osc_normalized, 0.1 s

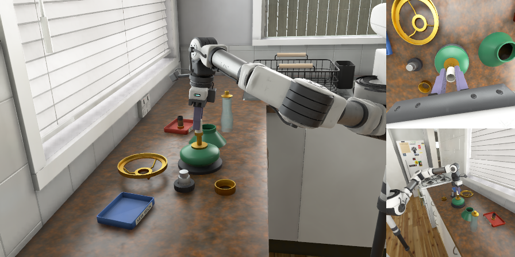R 740 -4 135, 12 0 -99, -1 -100 0, 20. Base. Camera 573 1006 513, 16 -92 -36, -99 -16 -4

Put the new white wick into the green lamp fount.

[-0.001, 0.000, -0.048, 0.000, 0.000, 0.000, 0.84, 0.000, 0.000, 0.000]
